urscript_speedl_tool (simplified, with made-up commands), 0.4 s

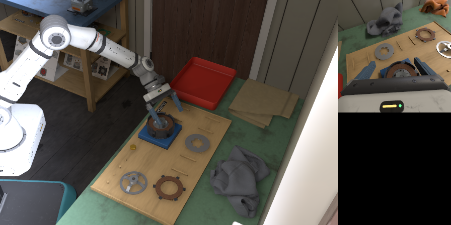R 55 1056 1116, 51 66 -55, -73 1 -68, 110. Base. Camera 1188, 3 68 73, 100 -5 0

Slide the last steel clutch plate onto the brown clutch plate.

speedl(in_tool([0.050, -0.083, 0.177, -0.02, -0.44, 0.01]), a=5)
rq_move(0)
set_base([0.000, 0.000, 0.000])
